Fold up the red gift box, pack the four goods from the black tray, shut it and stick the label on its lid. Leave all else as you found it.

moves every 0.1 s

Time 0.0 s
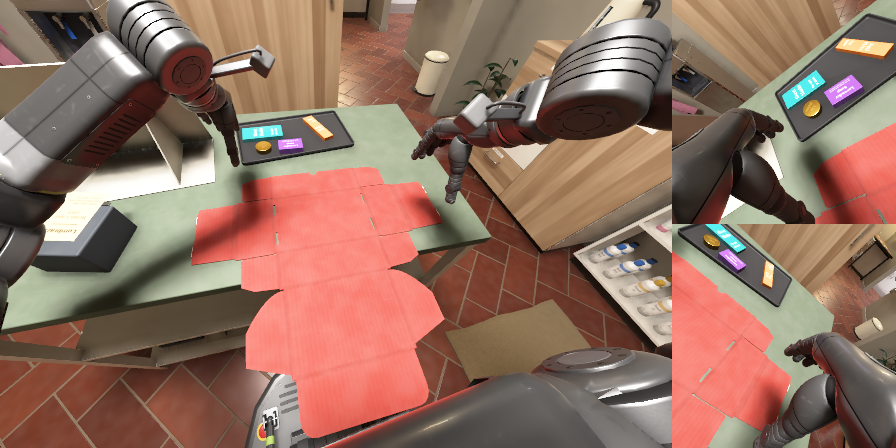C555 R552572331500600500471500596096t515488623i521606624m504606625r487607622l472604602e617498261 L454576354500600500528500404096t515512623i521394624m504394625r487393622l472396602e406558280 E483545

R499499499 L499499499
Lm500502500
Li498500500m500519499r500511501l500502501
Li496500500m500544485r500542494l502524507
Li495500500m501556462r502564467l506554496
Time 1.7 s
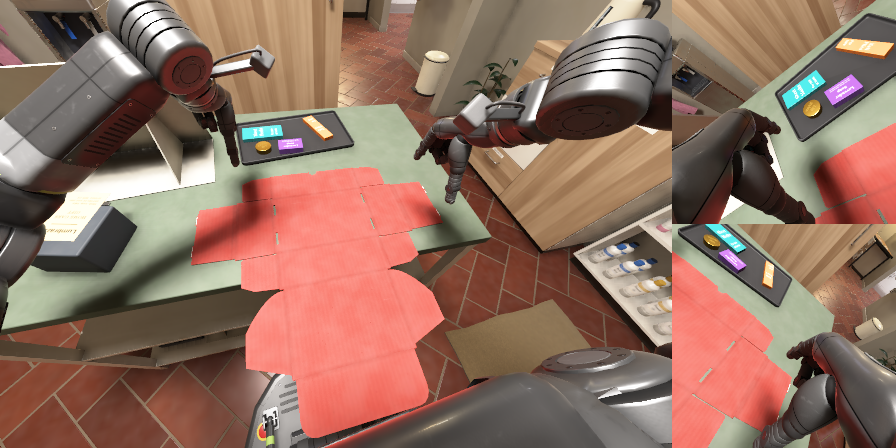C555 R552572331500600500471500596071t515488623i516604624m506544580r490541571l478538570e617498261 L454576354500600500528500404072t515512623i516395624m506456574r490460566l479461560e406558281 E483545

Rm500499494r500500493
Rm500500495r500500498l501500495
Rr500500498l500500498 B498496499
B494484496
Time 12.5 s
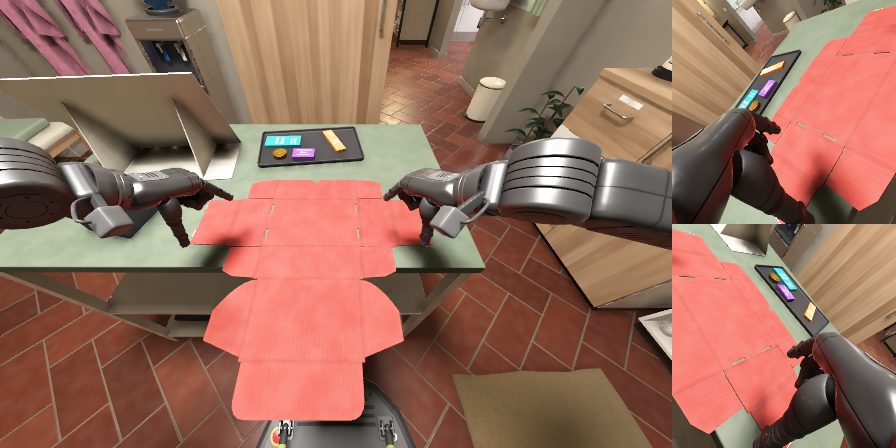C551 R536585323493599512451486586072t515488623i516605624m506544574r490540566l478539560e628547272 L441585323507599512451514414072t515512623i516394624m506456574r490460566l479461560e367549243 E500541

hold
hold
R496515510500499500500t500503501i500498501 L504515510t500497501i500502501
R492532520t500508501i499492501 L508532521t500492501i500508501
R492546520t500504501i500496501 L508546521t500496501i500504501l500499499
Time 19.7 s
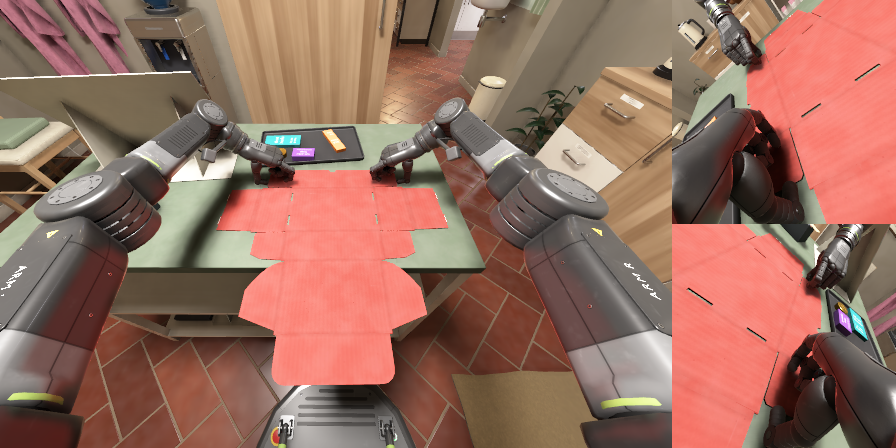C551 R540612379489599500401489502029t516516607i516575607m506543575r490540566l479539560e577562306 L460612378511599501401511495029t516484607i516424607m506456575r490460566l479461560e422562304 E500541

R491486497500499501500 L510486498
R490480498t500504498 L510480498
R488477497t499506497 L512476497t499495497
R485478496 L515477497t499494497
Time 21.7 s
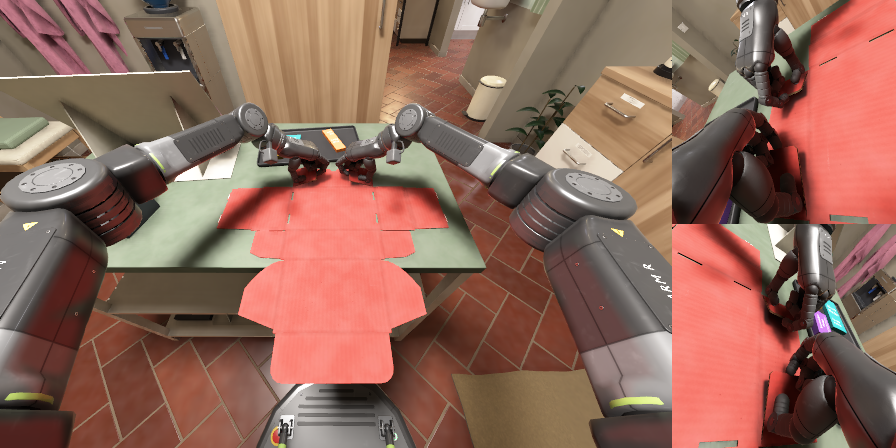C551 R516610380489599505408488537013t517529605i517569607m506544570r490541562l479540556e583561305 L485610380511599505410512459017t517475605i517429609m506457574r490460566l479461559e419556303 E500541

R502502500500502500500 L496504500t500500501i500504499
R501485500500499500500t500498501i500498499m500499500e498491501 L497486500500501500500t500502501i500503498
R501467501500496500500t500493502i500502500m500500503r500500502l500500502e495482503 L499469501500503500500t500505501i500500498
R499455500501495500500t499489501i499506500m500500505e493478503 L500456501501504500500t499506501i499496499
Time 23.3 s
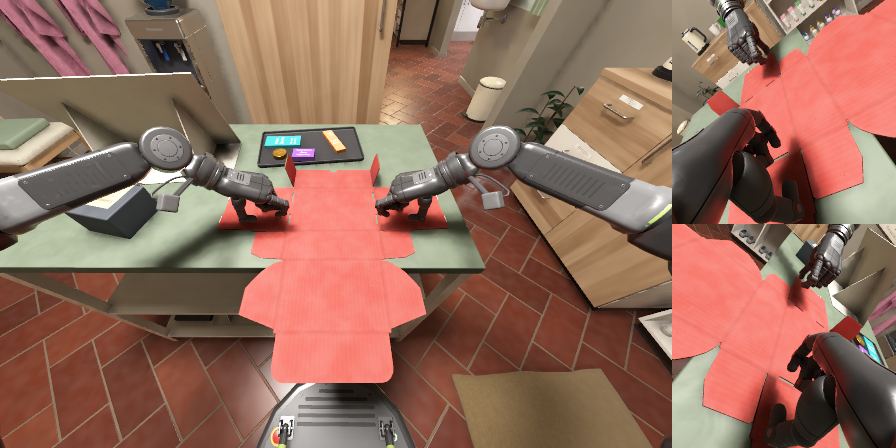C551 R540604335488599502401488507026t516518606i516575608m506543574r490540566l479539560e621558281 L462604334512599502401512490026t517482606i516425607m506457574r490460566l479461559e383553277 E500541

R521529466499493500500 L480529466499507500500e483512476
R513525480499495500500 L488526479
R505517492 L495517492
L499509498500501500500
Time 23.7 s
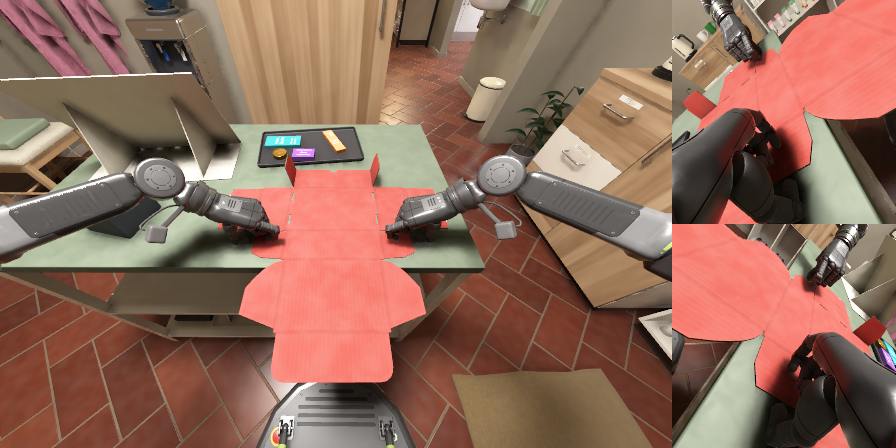C551 R544613328488599500401488501026t516518606i516575608m506543574r490540566l479539560e626561274 L458613327512599501401512495026t517482606i516425607m506457574r490460566l479461559e378557270 E500541

R500503499500500500500
hold
hold
R495501500 L506500501
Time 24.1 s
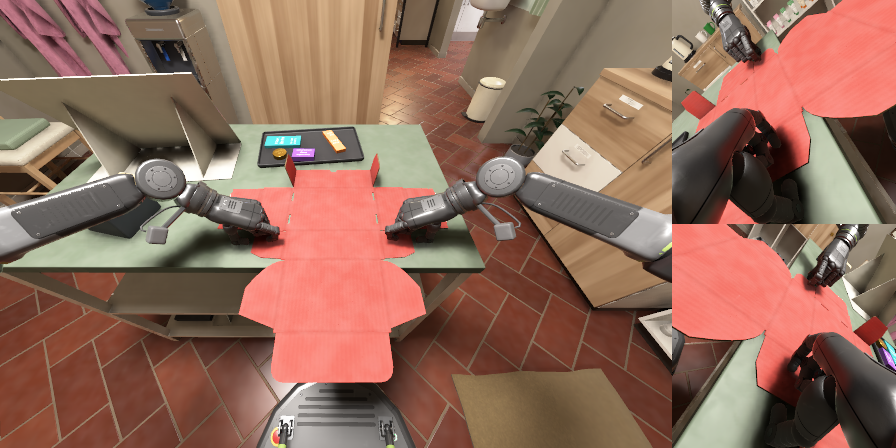C551 R544613328488599501401488501026t516518606i516575608m506543574r490540566l479539560e626562274 L458613327512599501401512495026t516481606i516425607m506457574r490460566l479461559e378557271 E500541

R490501500 L511500502
R487501500500501500500 L513500502
R488499500t501500501 L512499502t500500501
R490493499 L510493501
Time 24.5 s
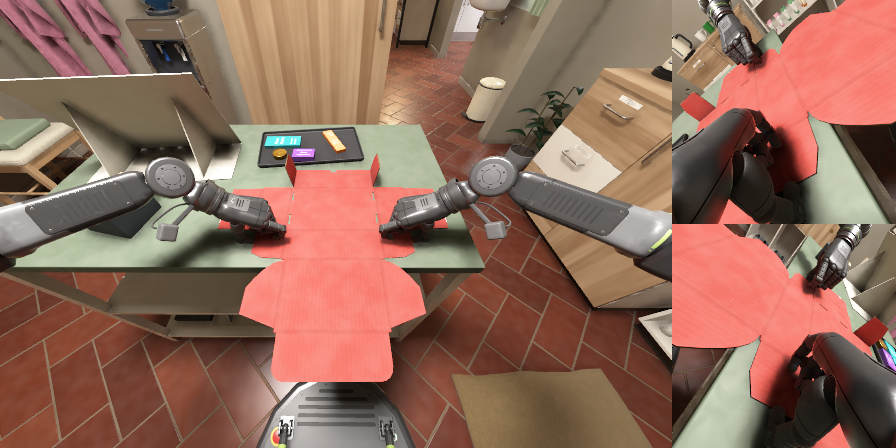C551 R541613329489599501401489502029t517515608i516575608m506543574r490540566l479539560e624562276 L461613328511599501401511495029t518485608i516425607m506457574r490460566l479461559e380557273 E500541

R491487499t500503500 L509486500500501499500t498497500
R491481498t499506498 L509481499t498495498
R489478498t499507496e497489506 L510477498t498493496
R486478497t499509496 L513477498t498491495e504489506
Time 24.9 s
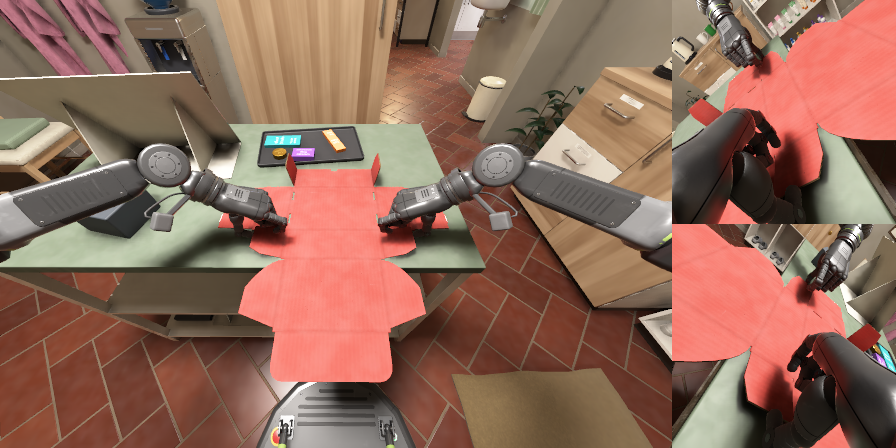C551 R540607329489599501401489502032t517512609i516575608m506543574r490540566l479539560e624559277 L463607328511599501401511495032t517487609i516425607m506457574r490460566l479461559e380555274 E500541

R483480498t499510495 L516480498t498490495
R480483498t499511494 L520483498t499490495
R478487498t499511495 L522488498
R476492499t500508496 L524492499
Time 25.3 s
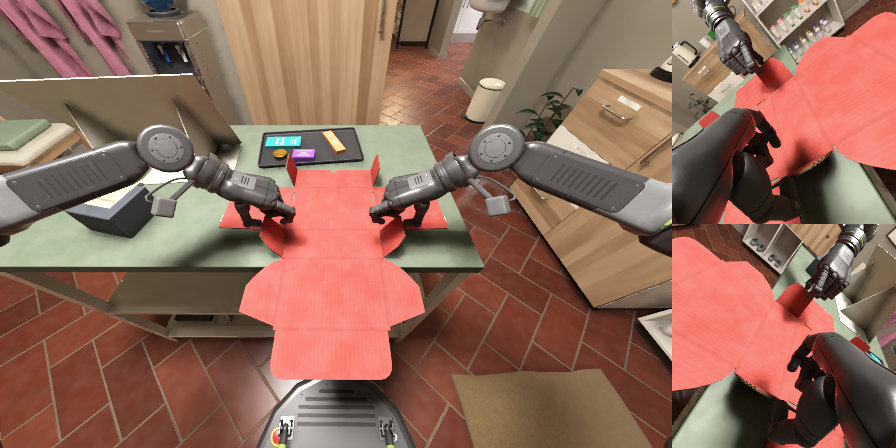C551 R533598329489599501401489502021t516524604i516575608m506543574r490540566l479539560e621555281 L469598329511599502401511496022t515477604i516425607m506457574r490460566l479461559e383551278 E500541

R477497500499500501500t501501500i500499500 L523496500t500499500i500501500
R480502500499502501500t501496503 L520502500499498499500t500502502i500503499m500500499
R483508500500504501500i500498500 L517508501499496500500t500503503i500502500m500499500
R483514500500507500500t501495504 L517514502500492500500t501503503m500500501
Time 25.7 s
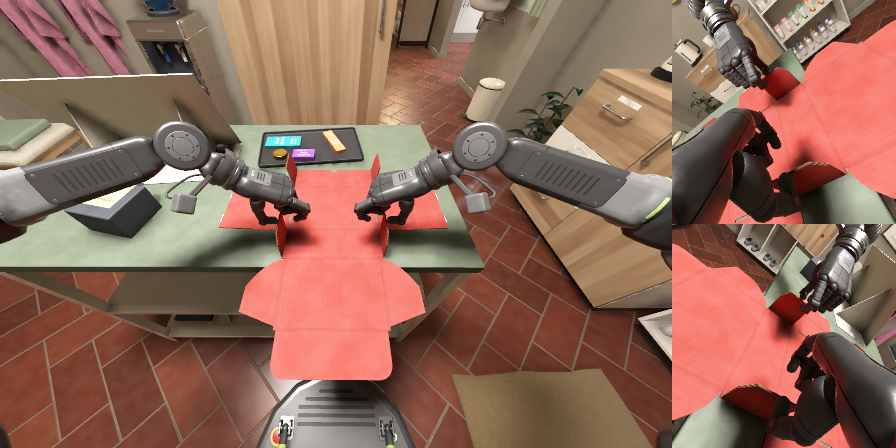C551 R526596329488599502401488505018t516526603i516574608m506543574r490540566l479539560e618555285 L476596329512599502401512493018t516475603i517427607m506456574r490460566l479461559e386550282 E500541

R481520502499511500500t501496504i501497500 L519520503499489500500t501503504i500502501m500500501e507499508
R482524503498514500500t501496503i500498499 L518524504499486500500t500504504i500502500m500501500
R482515504500516501500t500504500i500496499m500500498r500501498l500500498 L518514504500484499500t500496500i501505499m500500497r500499498l500500498
R487514501501516500500t500507498i500496498m500500497r500500497l500500497 L513514500501485499500t500492498i501505498r500500497l501500497
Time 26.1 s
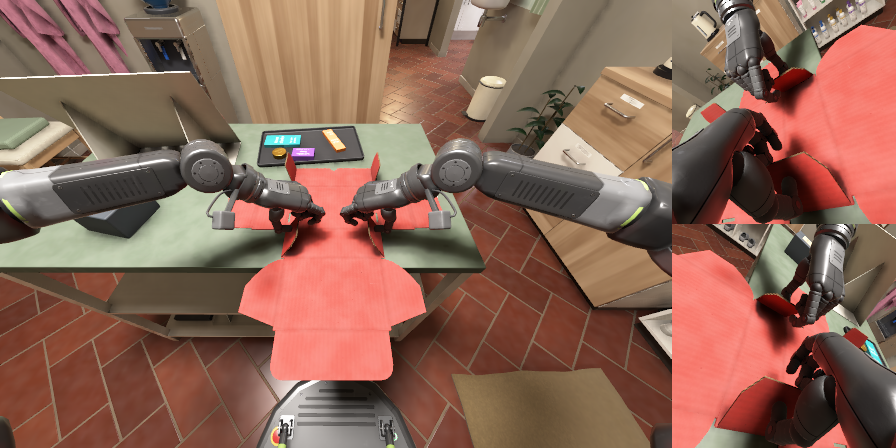C551 R518603330489599503404489525021t516522607i517571607m506545574r490540565l479539559e615554287 L484603330510599503404511473020t516477607i517430607m506455574r490460565l479461558e389548284 E500541

R491520500501514501500t501506498i500498499m500499497r500500497e498499502 L508519499501486499500t500495498i500502499m500500497
R497520500500511501500t501504499i500498499m500499497r500501498l500501498 L503518500500489499500t501497499i500502500m500500497r500500497l500499498
R501515500500509501500i500499500 L500515500500492499500t501499500m500500497
R502509499t500501501i500498500m500499497r500501499 L498510499500495500500t500498500i500503499l500499499
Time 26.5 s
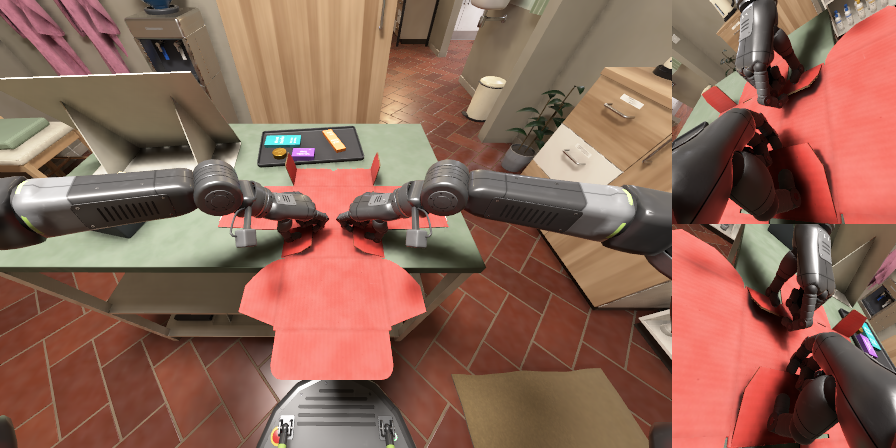C551 R516610330489599505408488538013t517529604i517571607m506544571r490541562l479540556e614555287 L486610330511599505409512460013t517470604i517429608m506456570r490460561l478460556e390549285 E500541

R502502499t501501501i501496499 L497503499t500499501m500500498r499499499
R501486500500499499500t500497502i500497499m501500500 L498485500501501500500t500503502i500503499m500501500r499500500e499491498
R500469501500497500500t500492503i499501500m500500503r500500502l500500502 L499468501500503500500t500508502i500499499m500501503r500500502l500501502
R499456500501495500500t499490502i499505501m500500505r500499503l500499503 L501457501500505500500t500510503i500495500m500501505r500499503l500502503
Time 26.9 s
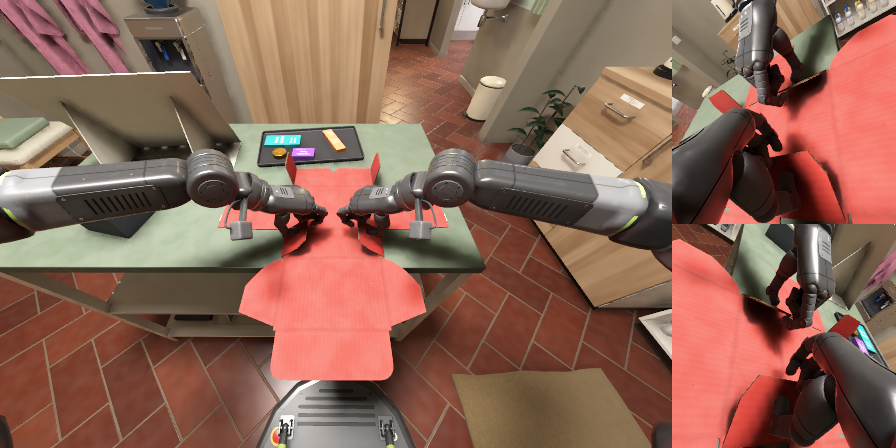C551 R517603330489599504408488536017t516525606i517570607m506543571r490541563l479540557e615553287 L485603330511599504408512462017t516475606i517430607m506457571r490459562l479460556e390546284 E500541

R501456501501494500500t499491501i499506501 L500457501500505500500t499509502r500499503
R515466510500494500500t500495500r500500502 L486466510501506500500t500505501i499496501r500500502l500500502
R531480520500493500500 L468479520500507500500
R543493525500493500500r500500501e512506489 L456493524500508500500r500501501e488510488
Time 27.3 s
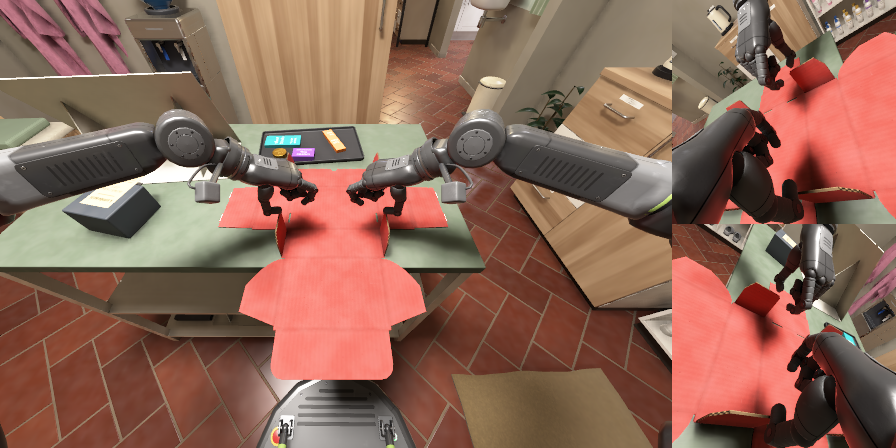C551 R524591336489599504405488528026t516518607i516575608m506543574r490541566l478539559e616550285 L477591335511599504405512470026t516481607i516425608m506457574r490459565l478461559e388544282 E500541

R547500523500492500500e511507489 L453500523500508500500r500501501l501500501e489511490
R549505521499492500500e509509490 L451505521500507500500e491512491
R549508520500493500500e506511493 L451508519500507500500r500500501e494513494
R549511520500493500500e504510495 L451511519500508500500e497511497
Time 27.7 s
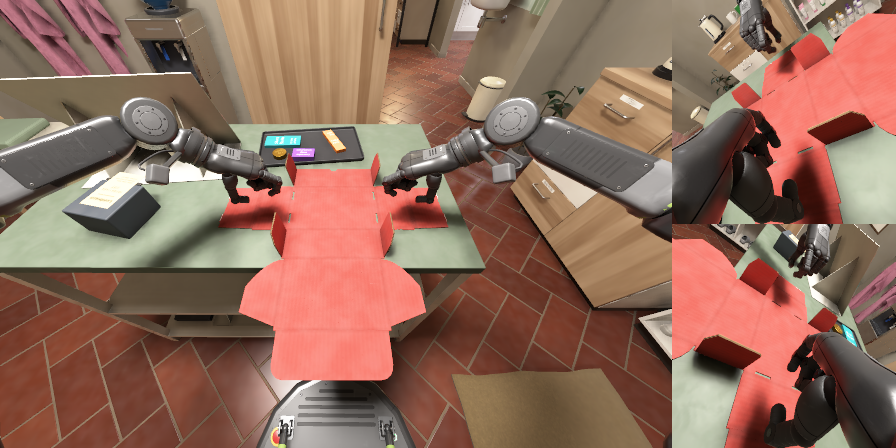C551 R544594345488599503402488518026t516518607i516575608m506543574r490540566l478539559e620553281 L458594344512599503403512480026t516481607i516425608m506457574r490460566l479461560e384549278 E500541

R547515518500492500500 L453515518500508500500
R546518518500492500500 L453519518500508500500
R544522517500493499500 L456523517500507501500
R538530514500493499500 L462530514500507501500
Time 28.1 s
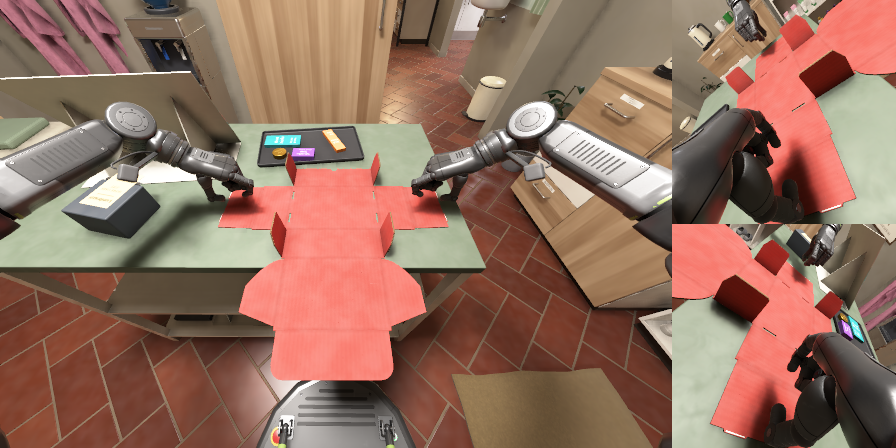C551 R562602352488599501401488508026t516518607i516575608m506543574r490540566l478539559e620558281 L439602351512599501401512490026t516481607i516425608m506457574r490460566l479461560e384554278 E500541

R530535511501493499500 L470535511500507501500
R518531506500495500500e492511507 L482530506e508511509
R506519502 L494518502e505505505
R501507499 L500507499e502501502
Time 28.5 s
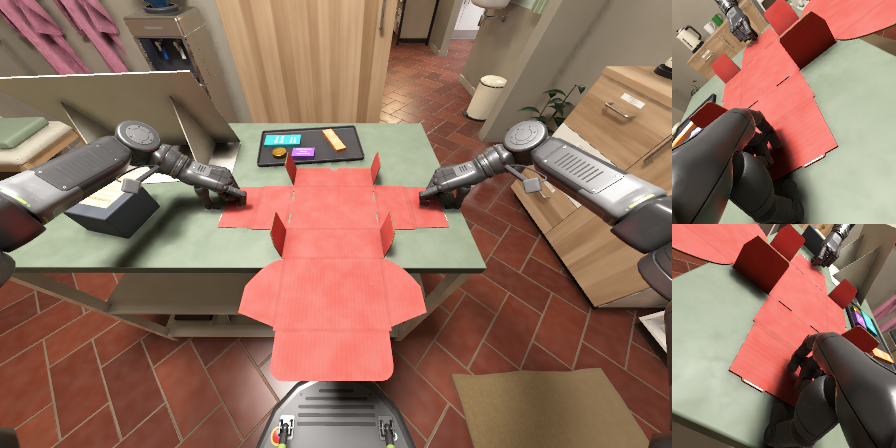C551 R569612354487599500401487502026t516518606i516575608m506543574r490540566l478539559e618562283 L433612353512599500401512496026t516481607i516425608m506457574r490460566l479461560e387558281 E500541

hold
hold
hold
R495501500t501500500 L505500500500501500500
R490501500 L510500501
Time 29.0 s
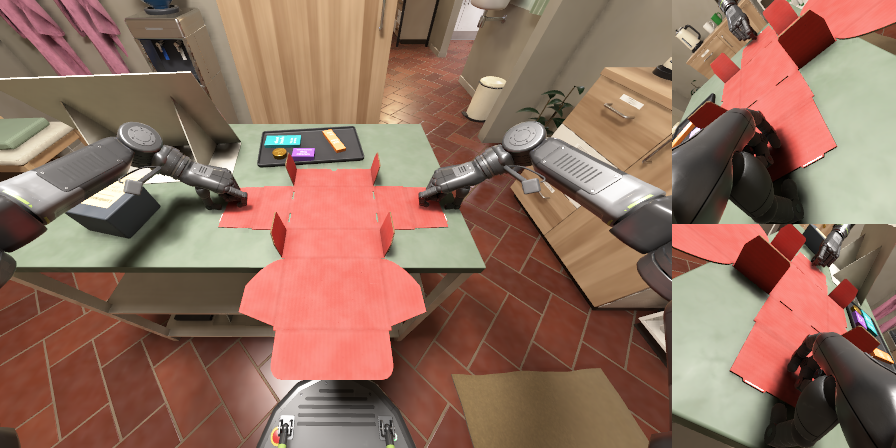C551 R568613355488599500401488502026t516518606i516575608m506543574r490540566l478539559e618562284 L433613354512599501401512496026t516481606i516425608m506457574r490460566l479461560e387559282 E500541

R487501500 L514500501
R488500500 L514499501
R490493500 L511492500
R490485499 L510485500t500498499
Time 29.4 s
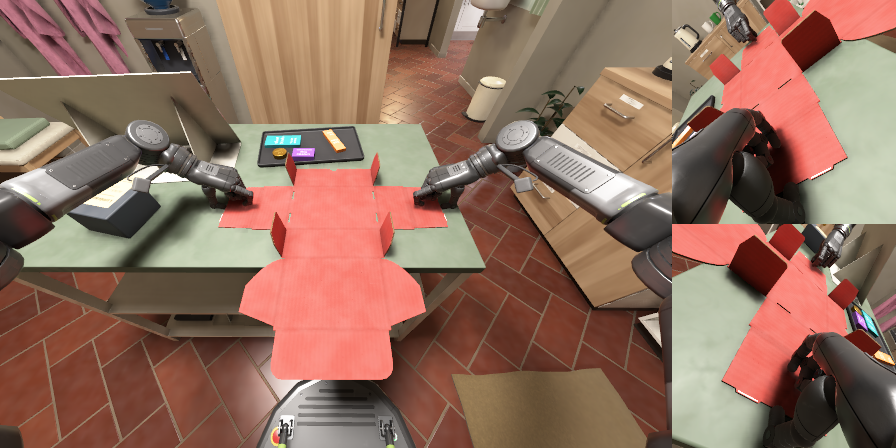C551 R565612355489599500401489503029t517515608i516575608m506543574r490540566l478539559e617562285 L437612354511599501401511496030t517485608i516425608m506457574r490460566l479461560e388558283 E500541

R489478499t499504499 L511478499
R487475498t499506498 L513475498t499494497
R484476498t498507497 L516476498t498493496
R481478498t499509496 L519479499t499492495e505490506
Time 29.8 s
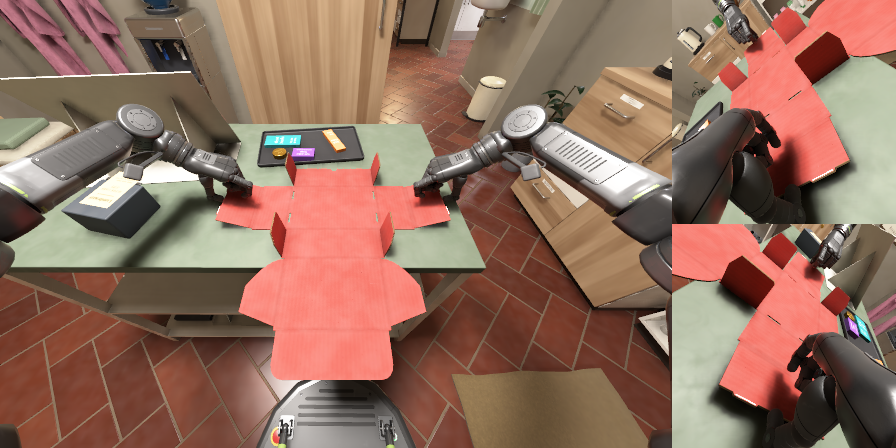C551 R564605355489599501401489503031t517513609i516575608m506543574r490540566l478539559e617559285 L438605354511599501401511496031t517487609i516425608m506457574r490460566l479461560e388555283 E500541

R477481499t499510495e494491507 L523482499t499491495
R474485499t500510495 L526485499t500491495
R472490499t500509496 L528490499t500493496
R473496499t500501500i501497500 L526496499t499499500i500503500
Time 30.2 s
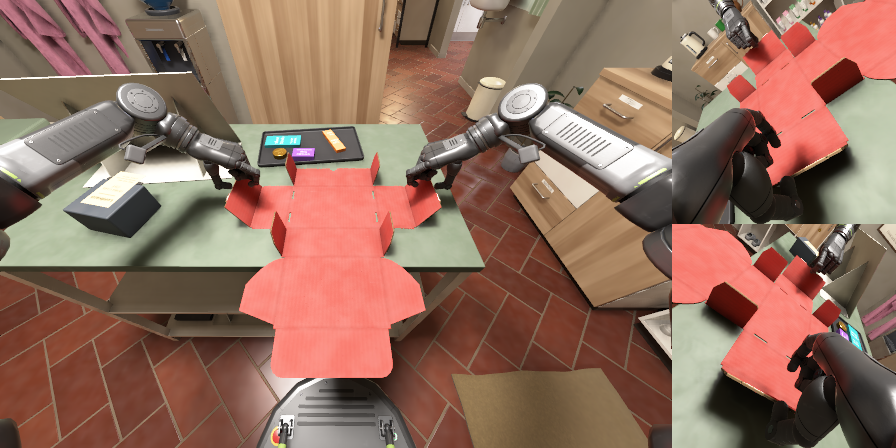C551 R556595356488599501401488503021t516523604i516575608m506543574r490540566l478539559e615555288 L446595355511599501401511496021t516477604i516425608m506457574r490460566l479461560e390551286 E500541

R482507499500498502500t500499502i500496499m500500499 L518506499499502497500t500501502i501504499r500500499l500500499
R491515498500496504500t501503502i501491498m500500497r500500497l501500498 L508515498500504496500t500498502i501509497m500500497r500500497l500500497
R498520498t501508500i502488496 L501520498t501492500i502512496l501500497
R500522499t502508500i502489496m500500497l501501497 L499521499t502493501i502511497m500500497r500500497
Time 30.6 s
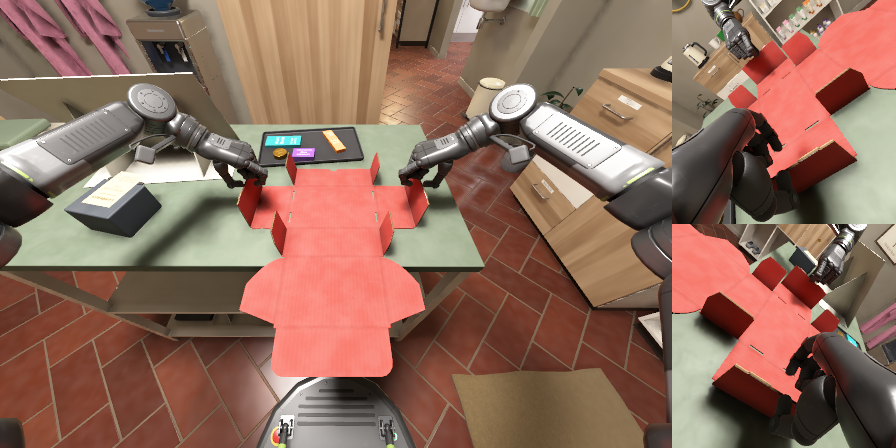C551 R551595356485599502401485499008t515532601i518567606m506543572r491540564l479539558e613557290 L451595355515599502401515499008t515468601i518433605m506457572r490460564l479461558e391553288 E500541

R502520500t503504502i501490497m500500497r500500497l501500497 L497519500498501499500t503496502i501510497m500500497r500500497l501499497
R502509501499500502500t502504501i501493498m500500497l500500498 L497509501499500498500t502495501i501507498m500500497r500500497
R503503499t502510498i501494499m500500497r499500497l500500498 L497503499499500498500t501490497i501507498m500500497r500500497
R503501498500500502500t501511497i500495500r499500497l500500498 L497502498t501490497i501505500m500500497r500500497l500500498
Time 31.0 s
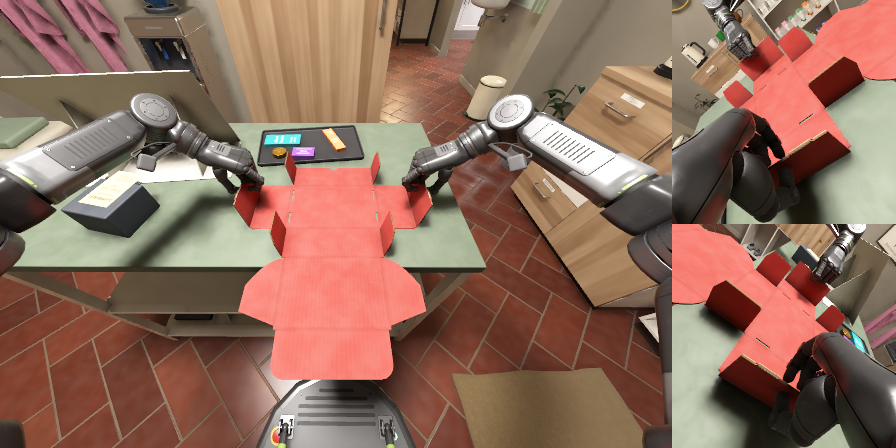C551 R553599355484599501401484499004t517532604i519556603m506545568r490540561l479539555e614559288 L449599354516599501401516500003t518468605i519444603m506456567r490460560l479460555e390555286 E500541

R502501498t501511496i500496500m500500497l500501498 L498502499t501489496i500504500m500500497l500500498
R501500498t501511496i500496500m500500497r500501497l500501498 L498501499500500499500t501489496i500503500m500499497r500499497l500500498
R501500498t501511495m500500497l500501498 L497501498t502487495i501506499m500500499l500499498
R501500498t502511495i501496499r500501498l500501498 L497501498t501488495i501506499
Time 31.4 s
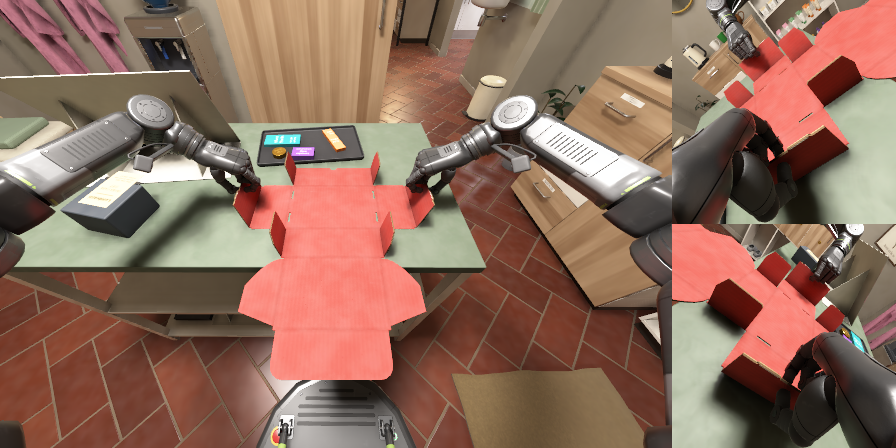C551 R554600354483599500401483499000t517535605i520552603m506547565r490541558l478541552e614559287 L448599354517599501401517500000t518463604i520447603m506454563r490459557l479460552e390555285 E500541

R501500498t502514494i501494499r500501499 L498501498t501488495i501507498r499499499
R499499498t502514494m500498499l500501499 L500500499i501508497l500499499
R497491499500500498500i501493498r500502499 L502492499500500502500t501488494i501509496r499499499
R494482499500500496500t502513493i501492496m500499499e496487504 L506482499500500504500t502488494r500498499e504487504
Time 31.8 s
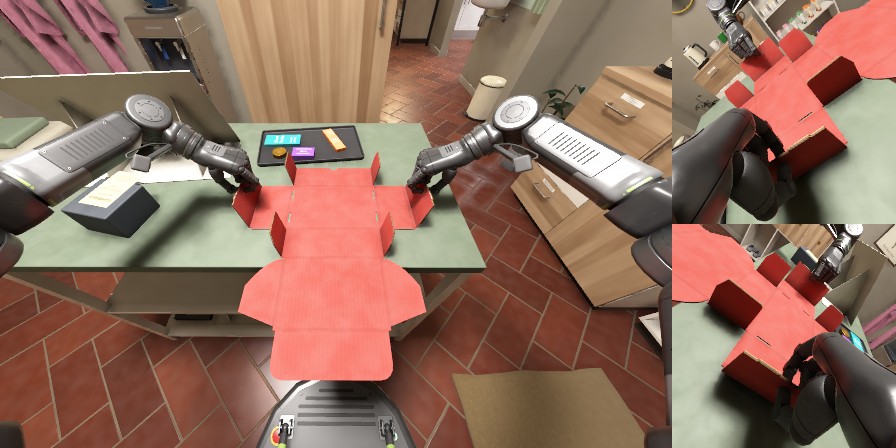C551 R554599354484599500401484499000t518538605i520552605m506545563r490542556l478542551e615558287 L448599354516599500401516500000t518462605i520447605m506455563r490458556l478459551e390555285 E500541

R492474499500500495500t502513493i502490495e494482506 L509474499500500505500t502487493i502510494e506482505
R489473498500500495500t502514493i502490494e493482507 L511473498500500505500e508482505
R485474498500500494500 L515474498500500506500i501511493
R480476499500500493500 L519476499500500507500
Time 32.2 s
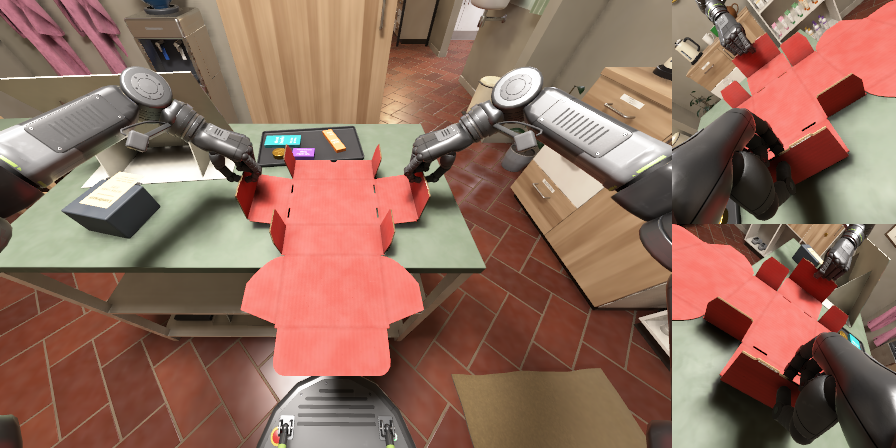C551 R551591354490599500401490499000t517538606i519552606m506545563r490543556l478542551e612552289 L451590354510599500401510500000t517461606i519447606m506455563r490457556l478458551e392548287 E500541

R476477500500500491500 L524478500500500509500
R472480499500500489500i502489492 L529480499500500511500
R467483499500500486500 L534483499500500514500
R464487498500500484500 L536487498500500516500e535476520
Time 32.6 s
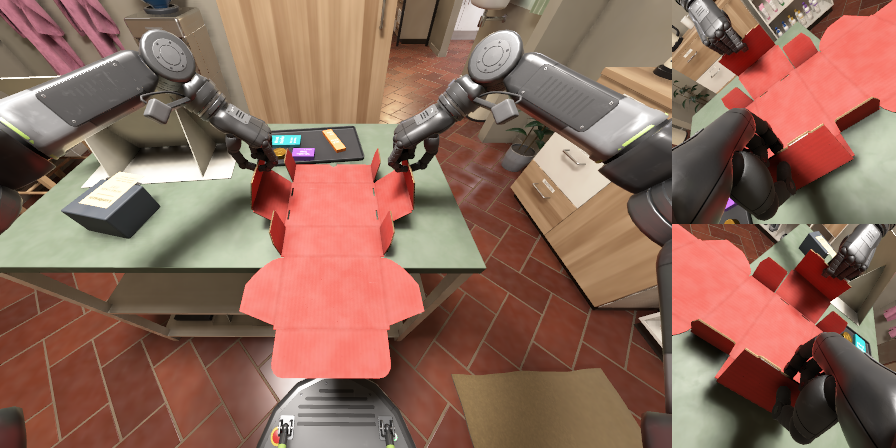C551 R541582354507600500400507499000t517538606i520553607m506545563r490543556l478542551e604544295 L462582354493600500400493499000t517461606i519447607m506455563r490457556l478458551e400540292 E500541

R463492499500500483500e460477519 L537492499500501517500e540476519
R467497499501500484500t501510495i501491494e461479516 L533496499501501516500t502490495i502510494
R480499499t500504498i500497498 L520498499501500509500t501497498i501503498
R498499498500500501500t500499500i500501500 L502499499500500499500t500501500i500499500
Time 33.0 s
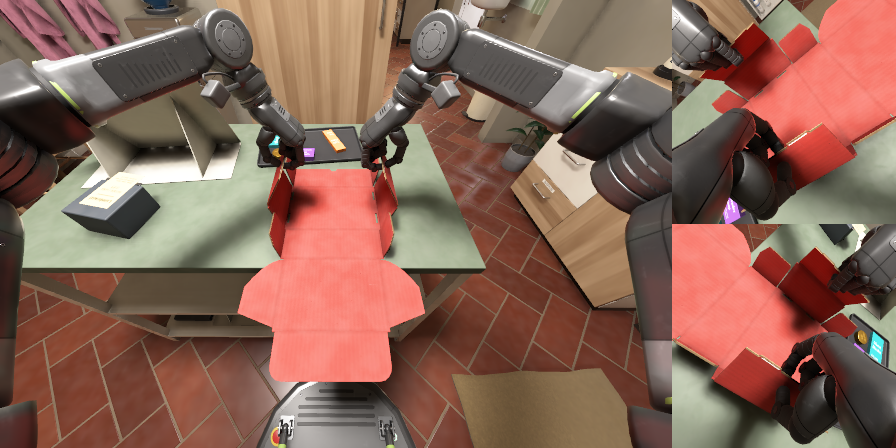C551 R529580354527596501404527499000t518538607i521553607m506545563r490543556l478542551e590536300 L473580354473596500404473500000t518462606i519447607m506455563r490457556l478458551e413532298 E500541

R517500499500500510500t499499500 L483500499500500489500
R527499499500500516500 L473499499500500484500
R523490500500502514500t500499500i500501500 L476490499501497487500t500501500i500499500
R514478500500504508500t500496500i499504500 L486479500500495492500t499504500i499496500
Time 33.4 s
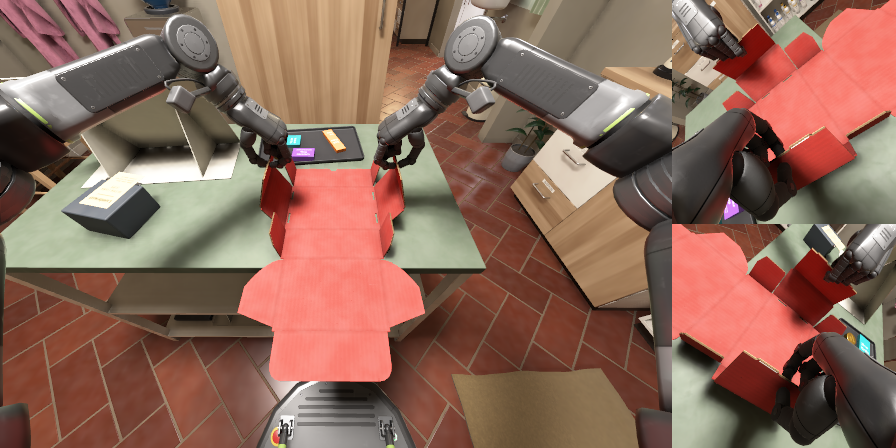C551 R536579354510599500401510500000t517536607i520554607m506545563r490543556l478542551e600541296 L466579354489599500401489498000t517463606i519445607m506455563r490457556l478458551e403537294 E500541

R508471500500506504500t500489500i498511500m500499505r500499502l500499501 L493471500500494495500t500511500i499489500m500501505r500500503l500501501
R506473500500506503500t499487499i497515501m500499506r500498506l501498505 L494473501500494497500t499515499i498486500m500502507r500502506l500502505
R504483501500504502500t500490501m500500506r500499505l500498504 L496482500t500510500m500502508r500502504l500501504
Rt500496500m500500506r500499503l501499506 L499493500500499499500i499494501m500500506r500502506l500500505e501495499
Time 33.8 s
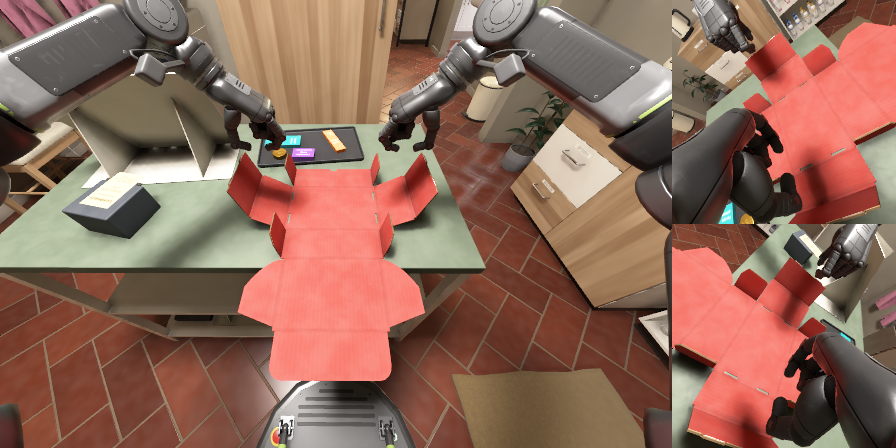C551 R538569355506600500400506507017t517524606i517568608m506544568r490541561l478540554e602539295 L463569355494600500401494491017t517476605i517432607m506457569r490458561l478460554e402535292 E500541

Rm500500505r500498503 Lt500500501m500499504l501501504
R500499499m500499504r500498504l501499504 Lm500499503r500501505l501501504
Rr500499503l500500502 Lr500500502
Rm500500501r500500502 Lr500500501 B500496503
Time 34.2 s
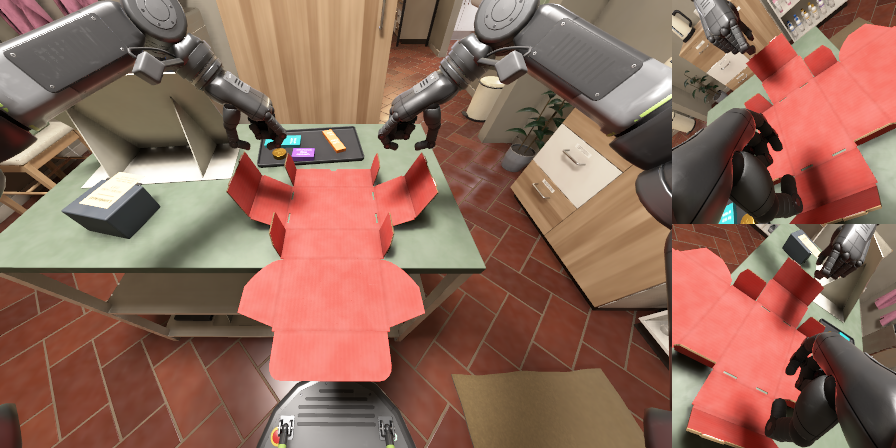C551 R538569355506600500400506507018t517523607i517570608m506543573r490539564l479539559e602538295 L464569355495600500401495491018t517476606i517430608m506456574r490460565l479461559e402534292 E500541

Rm500500501r500501501 B500483513
Rr500501501 B501467526
B502456534
B502454535
